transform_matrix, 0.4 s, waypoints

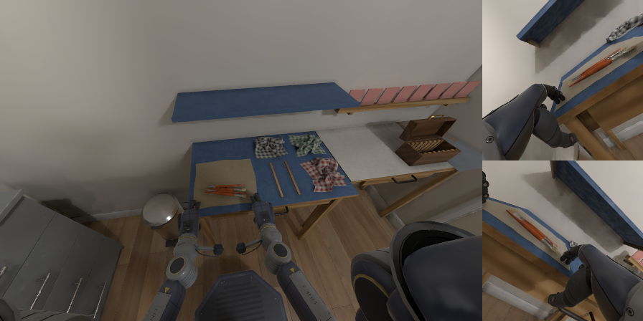R 396 -115 789, 55 0 -84, 84 0 55, 73, tips 15 3 125, 24 91 125, 6 91 125, -10 40 67, -21 39 60. L 403 126 789, 55 0 -84, -84 0 -55, 72, tips 15 -4 124, 24 -91 125, 7 -91 126, -10 -40 66, -21 -39 60. Base. Head -9 49. Camera 107 -11 1443, 65 -10 -75, -15 -99 0
right matrix: -0.003 0.838 0.545 0.396 1.000 0.001 0.004 -0.115 0.003 0.545 -0.838 0.789; gripper: 0.073; thumb: 0.015 0.003 0.125; index: 0.024 0.091 0.125; middle: 0.006 0.091 0.125; ring: -0.010 0.040 0.067; little: -0.021 0.039 0.060
left matrix: 0.003 -0.836 0.548 0.403 -1.000 -0.004 0.000 0.126 0.002 -0.548 -0.836 0.789; gripper: 0.072; thumb: 0.015 -0.004 0.124; index: 0.024 -0.091 0.125; middle: 0.007 -0.091 0.126; ring: -0.010 -0.040 0.066; little: -0.021 -0.039 0.060
base: 0.000 0.000 0.000
head: -0.149 0.850

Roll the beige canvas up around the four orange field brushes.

right matrix: -0.002 0.841 0.541 0.393 1.000 0.000 0.003 -0.115 0.003 0.541 -0.841 0.787; gripper: 0.071; thumb: 0.015 0.002 0.125; index: 0.024 0.089 0.125; middle: 0.006 0.088 0.125
left matrix: 0.004 -0.840 0.543 0.400 -1.000 -0.004 0.000 0.126 0.002 -0.543 -0.840 0.787; gripper: 0.071; index: 0.024 -0.090 0.125; middle: 0.006 -0.090 0.126
head: -0.151 0.850
